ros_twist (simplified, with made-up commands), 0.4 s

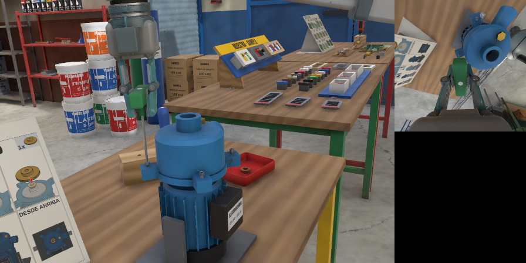R 874 221 305, -3 0 -100, -89 -46 3, 20. Base. Camera 490 680 451, 50 -81 -31, -86 -51 -5

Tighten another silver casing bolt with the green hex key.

twist: {linear: {x: -0.001, y: 0.001, z: 0.000}, angular: {x: -0.01, y: 0.02, z: -2.22}}
gripper: {position: 0.012}
cmd_vel: {linear: {x: 0.000, y: 0.000}, angular: {z: 0.000}}
